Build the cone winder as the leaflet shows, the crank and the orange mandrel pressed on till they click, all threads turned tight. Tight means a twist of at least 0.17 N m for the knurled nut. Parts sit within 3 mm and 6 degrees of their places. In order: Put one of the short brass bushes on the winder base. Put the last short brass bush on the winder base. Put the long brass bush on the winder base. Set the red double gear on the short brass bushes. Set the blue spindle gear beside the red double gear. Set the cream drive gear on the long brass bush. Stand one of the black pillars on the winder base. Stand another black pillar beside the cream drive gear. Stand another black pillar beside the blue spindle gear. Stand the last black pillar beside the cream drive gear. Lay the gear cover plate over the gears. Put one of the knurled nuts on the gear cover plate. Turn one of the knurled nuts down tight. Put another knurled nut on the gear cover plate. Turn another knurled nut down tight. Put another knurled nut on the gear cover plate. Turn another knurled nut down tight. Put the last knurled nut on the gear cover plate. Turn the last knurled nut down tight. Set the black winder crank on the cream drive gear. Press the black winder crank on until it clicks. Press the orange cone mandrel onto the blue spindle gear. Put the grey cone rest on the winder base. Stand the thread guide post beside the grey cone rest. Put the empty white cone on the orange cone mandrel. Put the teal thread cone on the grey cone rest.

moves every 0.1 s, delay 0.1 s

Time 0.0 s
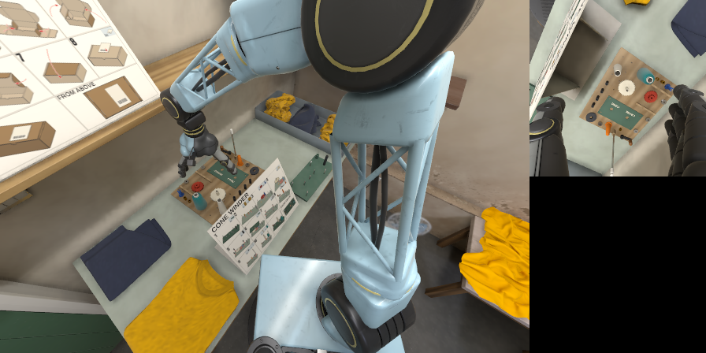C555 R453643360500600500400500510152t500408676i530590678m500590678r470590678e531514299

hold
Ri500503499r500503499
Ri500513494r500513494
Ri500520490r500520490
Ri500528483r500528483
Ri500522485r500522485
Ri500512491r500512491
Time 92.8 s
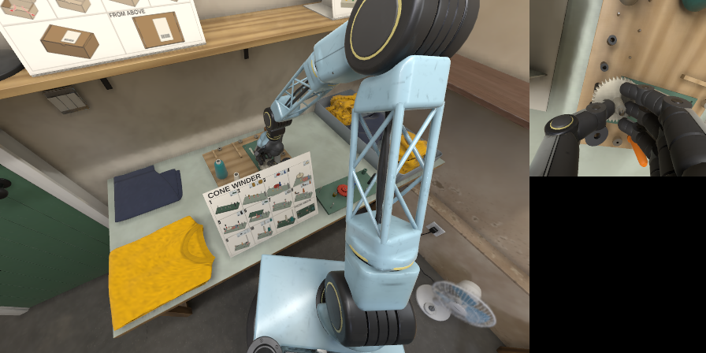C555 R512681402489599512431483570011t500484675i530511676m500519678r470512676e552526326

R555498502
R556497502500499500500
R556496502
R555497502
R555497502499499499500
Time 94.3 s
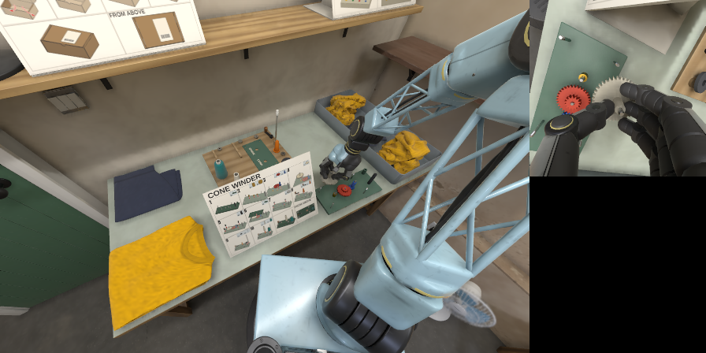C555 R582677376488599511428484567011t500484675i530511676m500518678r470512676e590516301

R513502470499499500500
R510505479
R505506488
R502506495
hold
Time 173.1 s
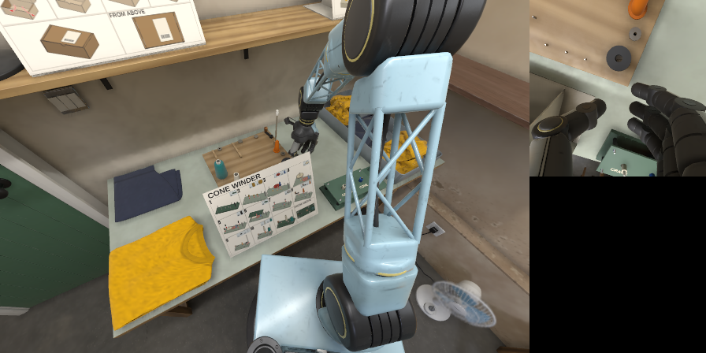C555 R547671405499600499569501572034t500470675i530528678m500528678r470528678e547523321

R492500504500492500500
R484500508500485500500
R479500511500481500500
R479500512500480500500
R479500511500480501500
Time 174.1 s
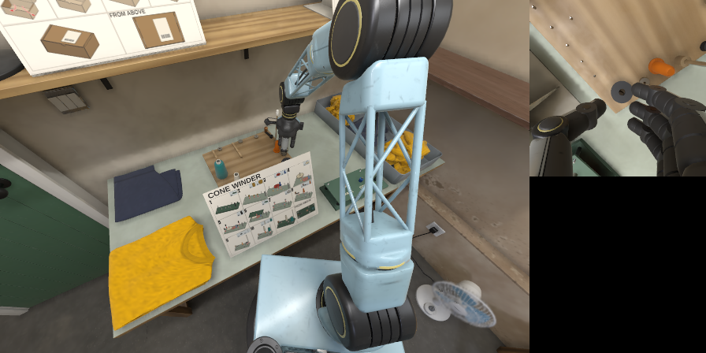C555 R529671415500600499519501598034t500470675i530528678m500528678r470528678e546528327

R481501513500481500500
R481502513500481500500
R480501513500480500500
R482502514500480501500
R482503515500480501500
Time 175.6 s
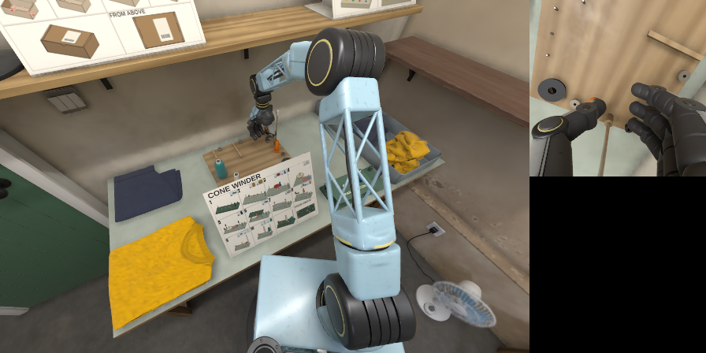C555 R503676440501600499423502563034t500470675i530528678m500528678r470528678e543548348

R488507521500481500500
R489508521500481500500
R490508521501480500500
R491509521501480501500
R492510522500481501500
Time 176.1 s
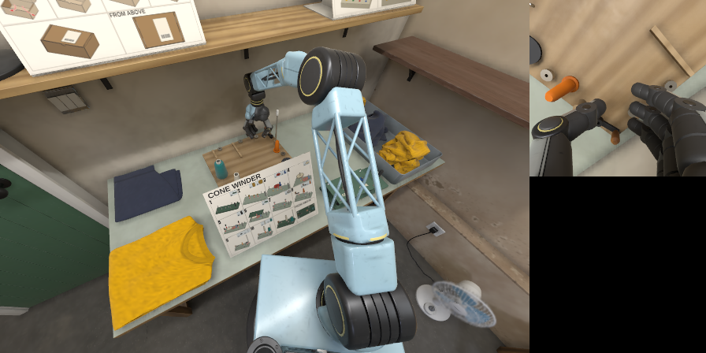C555 R497680450502600499405502532034t500470675i530528678m500528678r470528678e542559356

R494512522500482500500
R494512521501483500500
R496512518501485500500
R496512516501488500500
R497513513501491500500
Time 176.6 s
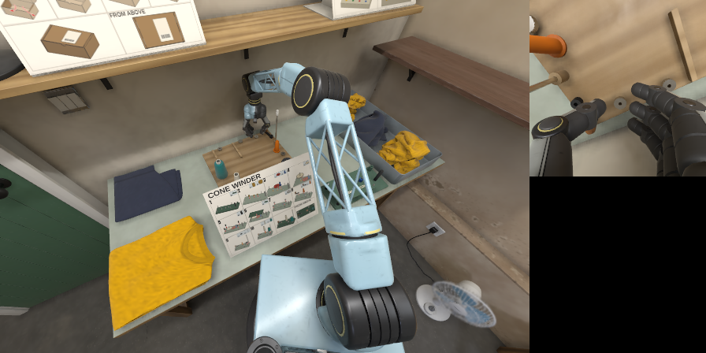C555 R494686461502600499400502502034t500470675i530528678m500528678r470528678e540573364

R498513509501493500500
R499511505
R500508503
R500504501500500500500
hold
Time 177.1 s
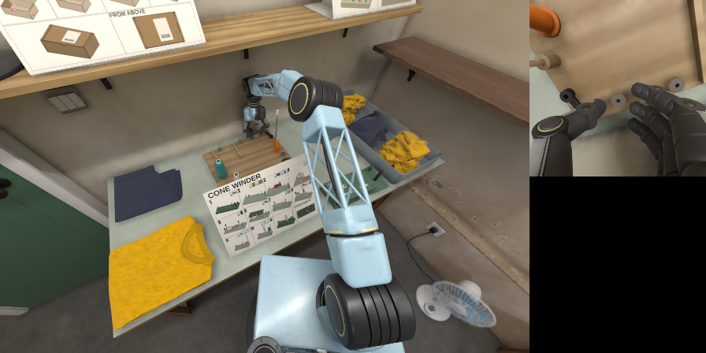C555 R494691465502600500400502494034t500470675i530528678m500528678r470528678e539581367

hold
hold
R500503499
R499508499500500501500
R499510499
R500510500
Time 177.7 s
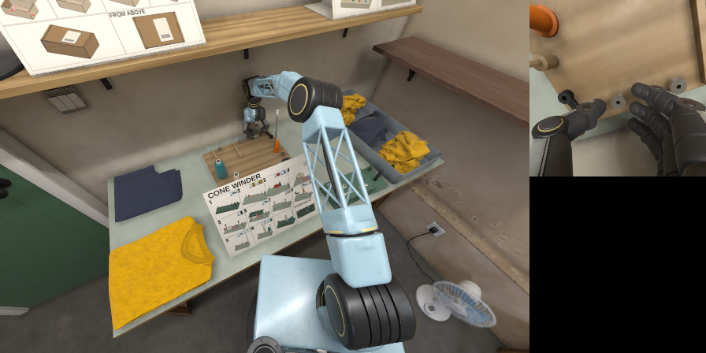C555 R493693465502600500400502493034t500470675i530528678m500528678r470528678e539582368

R500507500
R500504500
hold
Rt500501500i500499500m500499500r500498500
Rt500504500i500495500m500495500r500495500
Rt500508500i500492500m500492500r500492500
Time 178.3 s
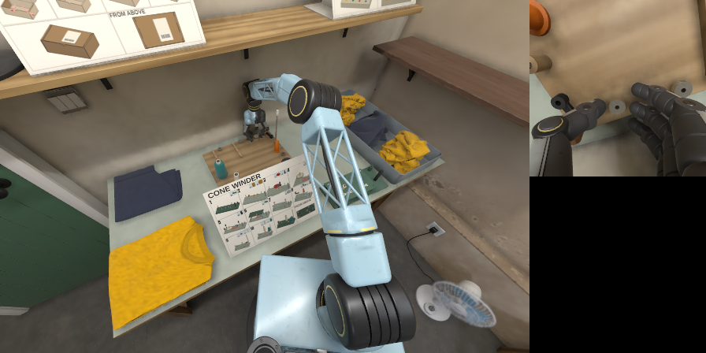C555 R493696464501600500400501493034t500470675i530528678m500528678r470527678e539583368

Rt500509500i500495500m500496500r500495500
Rt500504500i500496500m500495500r500495500
Rt500504500i500496500m500495500r500496500
Rt500501500i500499500m500499500r500499500
Rt500504498i500499499m500498499r500498499
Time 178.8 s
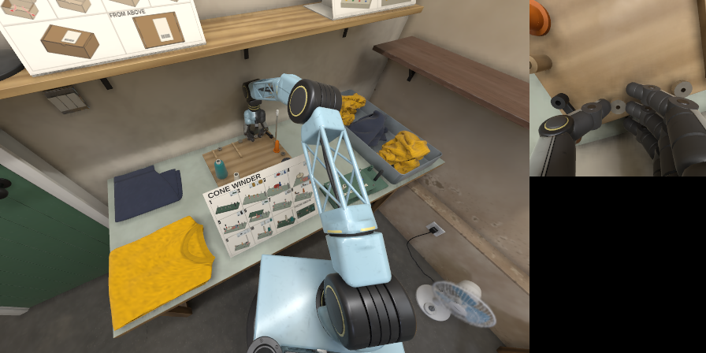C555 R493696465501600500400501493020t500478676i530520678m500521678r470520678e539583368

hold
R501497500t500505499i500498500m500496499r500496499
R501493499t500504499m500495499
R502488493
R504485484t500502500m500495499r500499500
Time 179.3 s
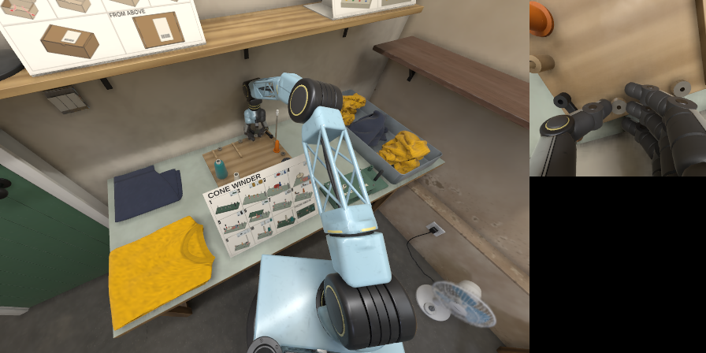C555 R494694464501600500400501493020t500479675i530518678m500522678r470517677e539582368

R509486472t500501500i500501500m500496499r500501500
R514489462500499500500
R519490454499498500500
R521488450499497500500m500496499e524455476
R525488450t500503499i500499500r500499500
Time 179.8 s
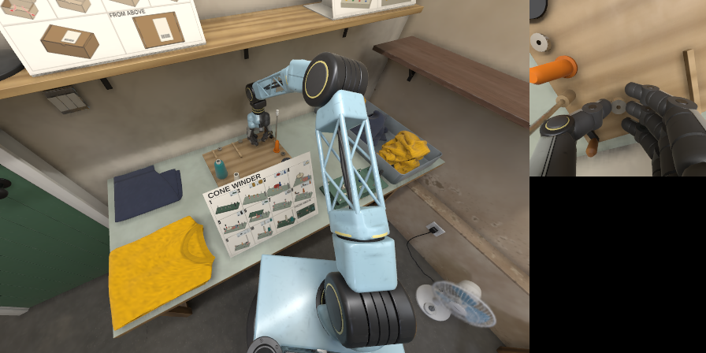C555 R500688446501600501400501492020t500479676i530519678m500522678r470518677e546564360

R527489451499498500500m500495499
R531493454t500504499
R536496457499498500500i500499500r500499500
R543498463499496500500t500505499
R547499468499494500500i500499500m500494498r500499500
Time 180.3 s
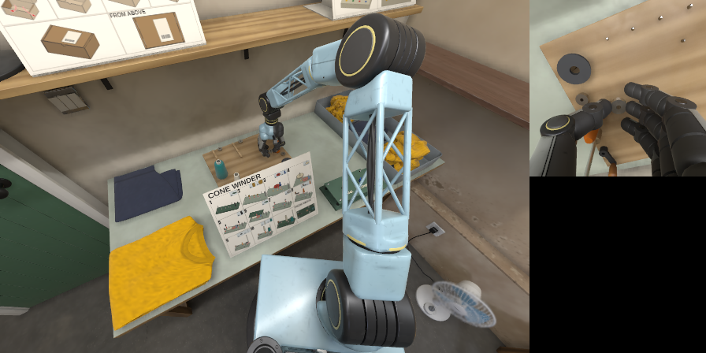C555 R516685422501600501401501488019t500479676i530518678m500522679r470517677e557543346

R550500474499493500500
R552500477499492500500i500499500m500493498r500499500
R553498479499491500500
R553497479499490500500
R552495479499490500500
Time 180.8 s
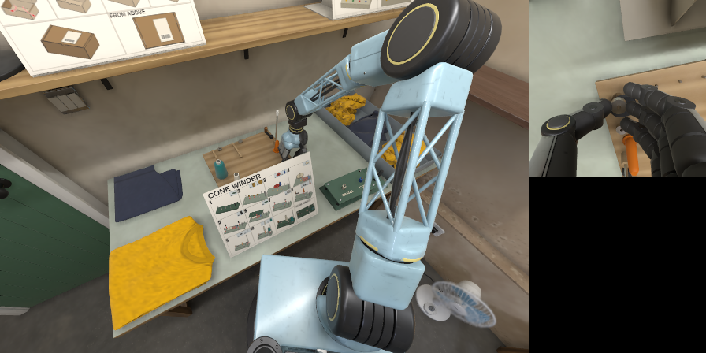C555 R542685409501600501404501474019t500479676i530517677m500522679r470515677e573534335

R552494478499491499500
R552493478500490499500
R551492479500489500500
R552491479500489500500
R553491479499490500500
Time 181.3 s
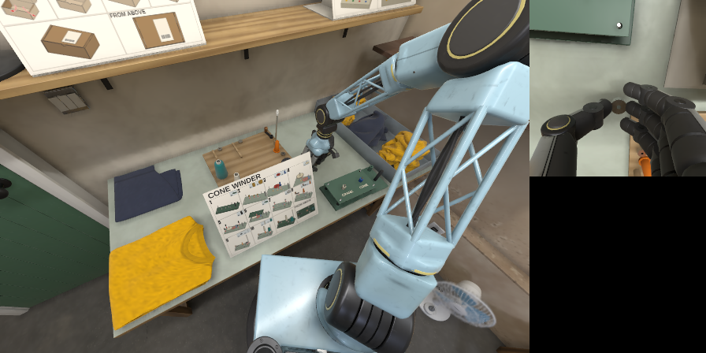C555 R569681398501600501410502456019t500479676i530516677m500522679r470515677e588528322

R552491479499490500500
R552492479500490500500
R551491479500491500500
R551490479500491499500
R551489479500492499500
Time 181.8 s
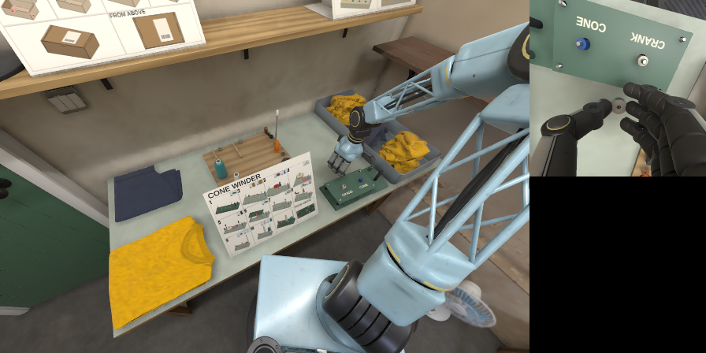C555 R596677386501600501419501441019t500479676i530516677m500522679r470515677e601524308

R552491479500492500500
R553495480499493500500
R552501481499495500500
R544507484500497500500
R535511487
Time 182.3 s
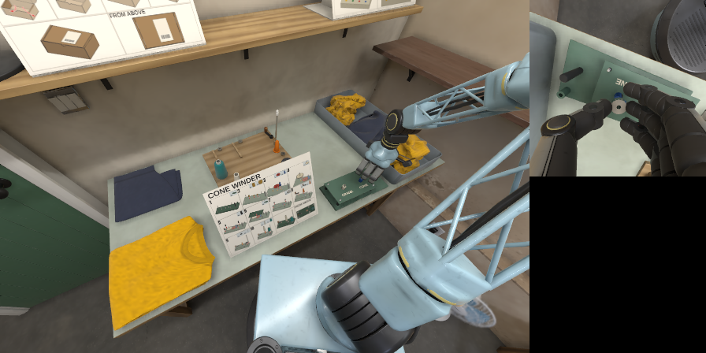C555 R622674376501600501427501431019t500479676i530516677m500522679r470515677e612523295

R524513491
R515512495
R507509498t500504499
R502506499t500502499m500494498r500501500
hold
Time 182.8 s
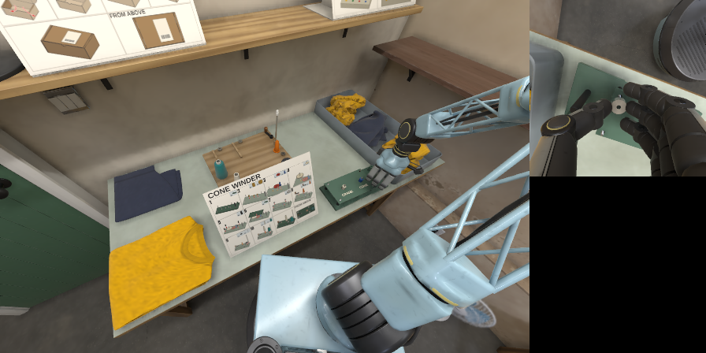C555 R632680372501600501428501431019t500479676i530516677m500522679r470515677e619526293

hold
hold
R500503500500500499500t500504499
R500506499r500499500
R499507500
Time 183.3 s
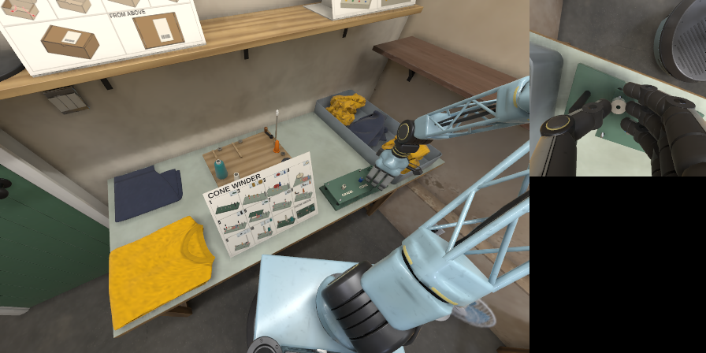C555 R632681372502600501428502431019t500479676i530516677m500521678r470516677e619526294

R500505500
R500504500
R500504500
R499504500
R499504500
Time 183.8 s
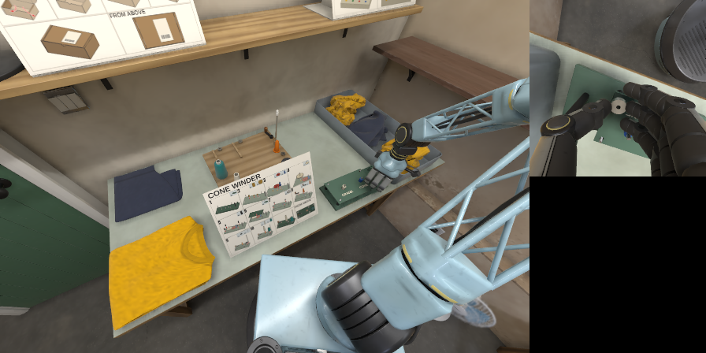C555 R632684372502600501428502431019t500479676i530516677m500521678r470515677e619527296

R500503500t500503499
R501503500499504500500
R501501500499523501500
R500501500499544502500
R500501500499555502500t500504499m500493498
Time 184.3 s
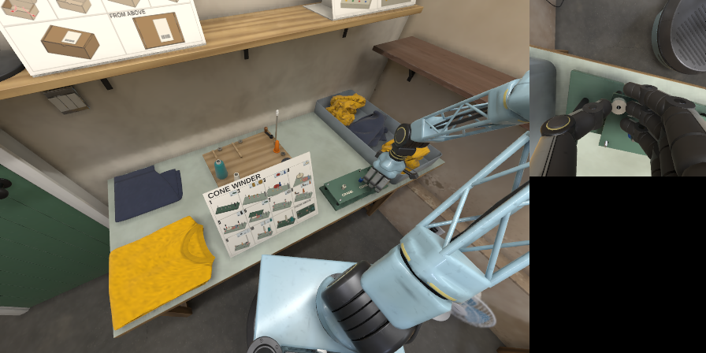C555 R632685372501600500415501448019t500479676i530516677m500522678r470515677e619528298

R501501499499557502500t500505499i500499500
R500501499500557501500t500506498r500499500
R500501499500556500500t500507498m500492498
R499501499500555500500
R499501500500554500500t500505498m500493498
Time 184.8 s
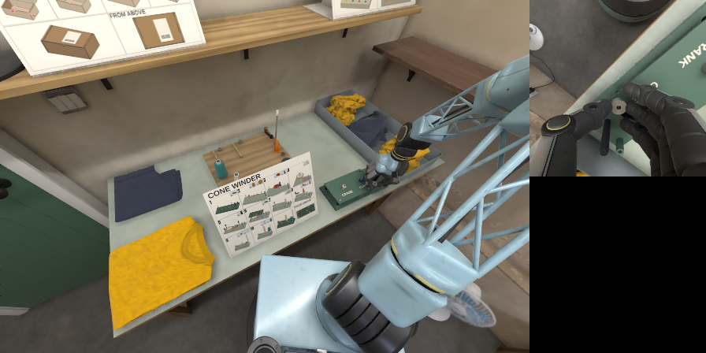C555 R632685372499600501411498545019t500480676i530516677m500521678r470515677e609525304

R499501500500553500500
R499501500499553500500t500504499
R499501500499552500500
R499501500500552500500t500505499
R499501500500552500500
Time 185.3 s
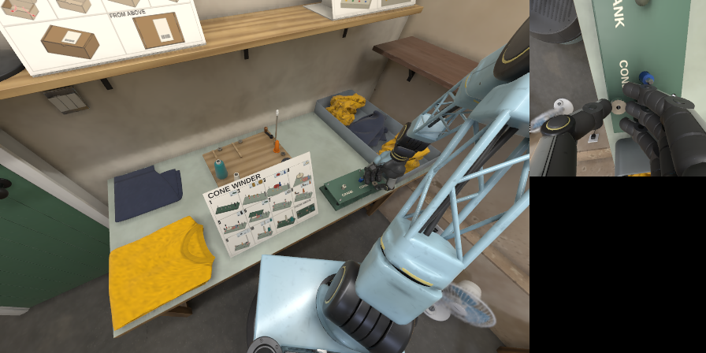C555 R632685371499600501485498599019t500479676i530516677m500521678r470514677e598524310

R499501500500552499500
R499501501499552499500t500504499
R499501501499552500500r500501500
R500501501500552500500i500501500m500494499
R500501500500552499500
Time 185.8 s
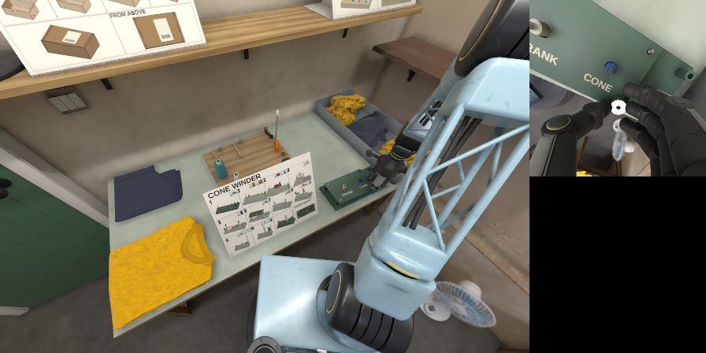C555 R631685371501600501571499570019t500479676i530516677m500521678r470515677e587524316

R499501501500552499500
R500502501500552500500t500504499
R500501501500552500500
R500501501499552500500
R500502501499552499500
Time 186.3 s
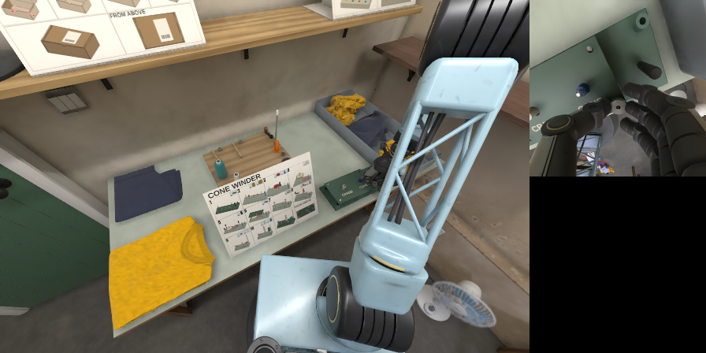C555 R631685372501600500599499484019t500479676i530516677m500521679r470515677e576526323

R500502501499552499500t500503499
R500501501500552499500m500495498
R501502500500552500500
R501501500500551500500
R501501500499551500500t500504499m500494498
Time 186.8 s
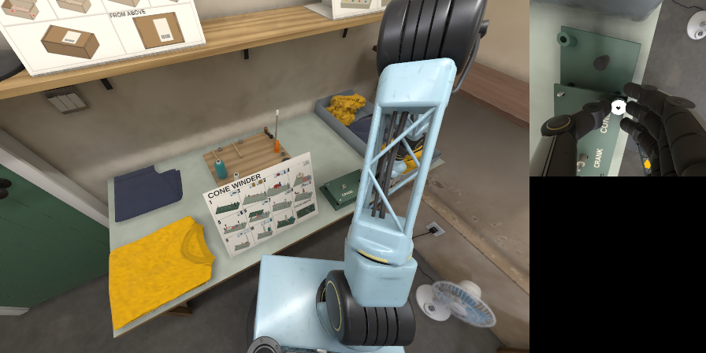C555 R631685372500600499546499411019t500479676i530516677m500521678r470515677e565530332

R501501500499552500500t500505498i500499500m500494498
R501502500499551500500r500499500
R501500500500535500500t500502499m500498499
R500499500500515499500t500499500i500501500m500501500r500501500
hold
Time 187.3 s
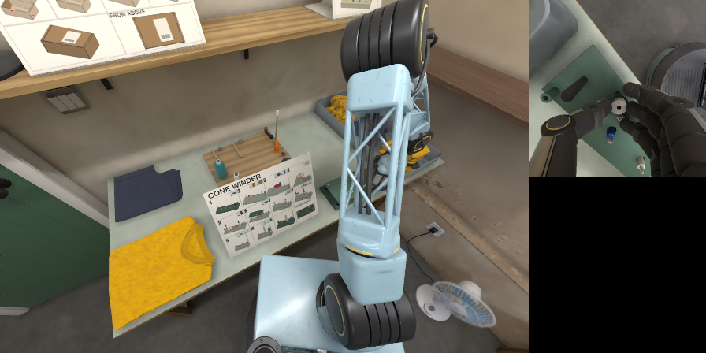C555 R632685372499600499470498405020t500479676i530516677m500522679r470515677e555537339

R500499500t500498500i500502500r500502500
Rt500498500i500502500m500501500r500502500
Rt500497500i500504500m500502500r500503500
Rt500495500i500506500m500505499r500507500
Rt500496500m500503500
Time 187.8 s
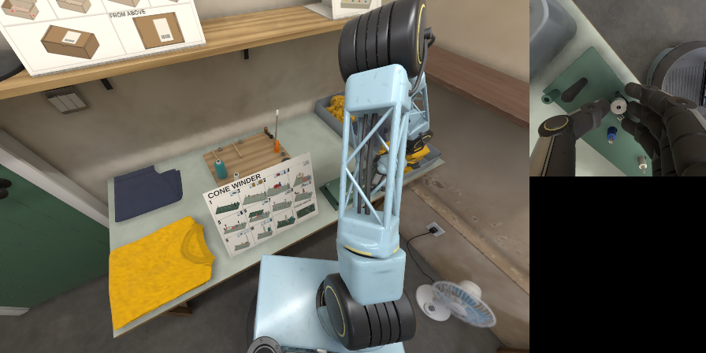C555 R632685372500600498470498405025t500476676i530519677m500524679r470518677e554537339

Rt500498500i500504501m500501500r500505501
R500500500500498500500m500498500
R500500499500482500500
R500499499500462501500i500501500r500501500
R499498499500451501500
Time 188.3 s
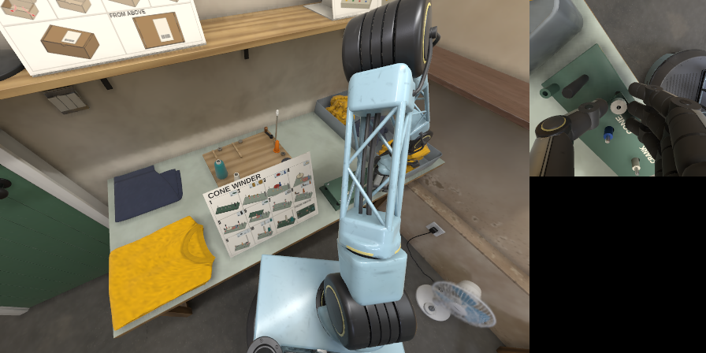C555 R632685372500600498486498401029t500473676i530524678m500525678r470524678e555536338

R499498500501448500500
R498498500501448500500
R500498499500448500500
R500498500500448500500
R499498500500448500500
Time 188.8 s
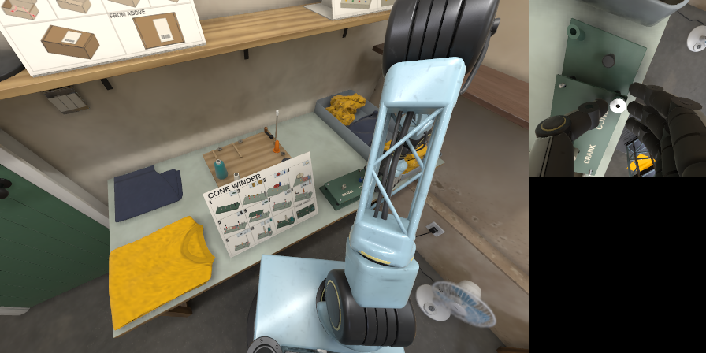C555 R631684372501600499572498430029t500473676i530525678m500525678r470524678e566529330

R500498499500449500500
R500499499500449501500
R500500499500448501500
R500500499501448501500
R500500499501449500500
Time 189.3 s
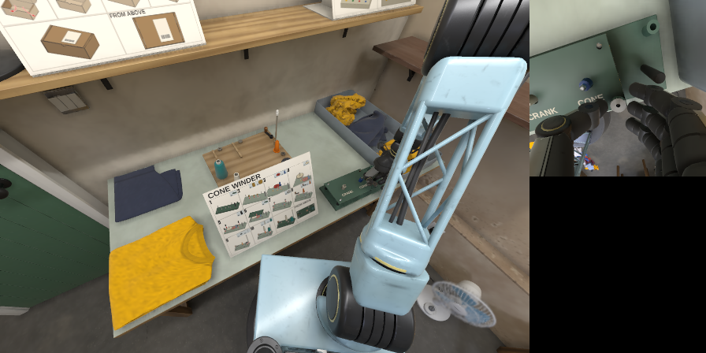C555 R631684372502600500598498517028t500473676i530525678m500525678r470524678e577525322

R501499499501449500500
R500500499500448500500
R501500500500448500500
R501500500500448500500
R501499500500449501500
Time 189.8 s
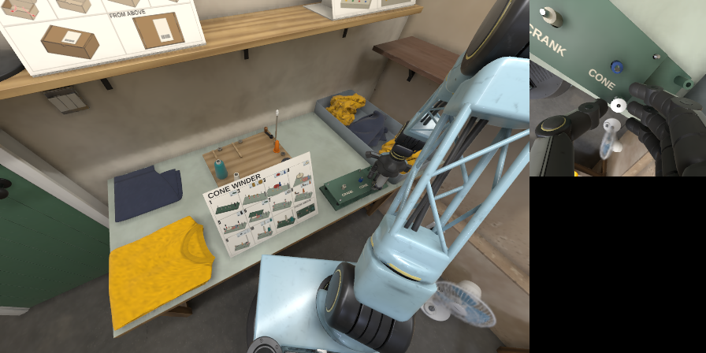C555 R631684371501600502544498590028t500473676i530525678m500525678r470524678e588523314

R501499500500449501500
R501500500500448500500
R500501500501448500500
R500502500501448501500
R501502500500448500500
